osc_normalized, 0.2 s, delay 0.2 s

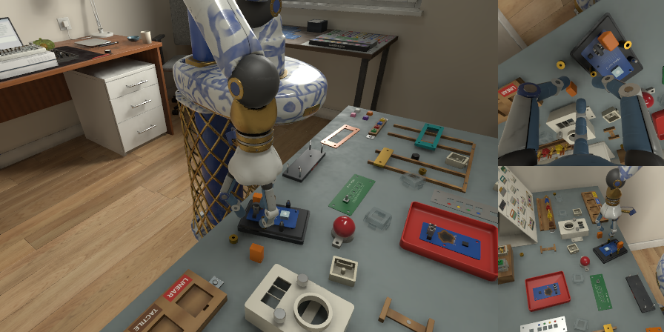R 371 -272 82, -1 2 -100, 66 75 1, 40, tips 0 -28 147, 24 14 147, -24 14 147. Base. Camera 709 -555 480, -65 52 -56, 63 78 -2

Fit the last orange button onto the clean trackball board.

[0.081, -0.078, -0.023, 0.000, -0.004, 0.587, 0.44, 0.000, 0.000, 0.000, 0.000, 0.000, 0.000, 0.000, 0.000, 0.000, 0.000, 0.000, 0.000]
